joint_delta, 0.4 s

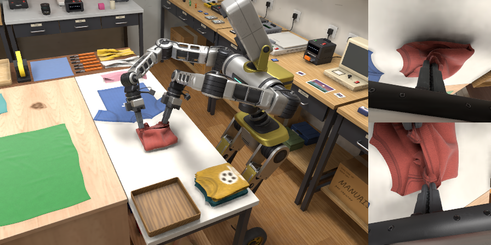R joints 96 37 -104 77 -57 67 32, 522 -122 920, -5 49 -87, 2 87 49, 3. L joints 108 -19 -110 81 -93 85 -86, 408 -118 919, 43 22 -88, 2 97 26, 4. Torso joints 368. Base. Camera 905 961 1767, -39 -71 -58, -89 45 5

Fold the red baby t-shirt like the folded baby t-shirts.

R493506502498503498489497 L495490497488499500498497 B500500500
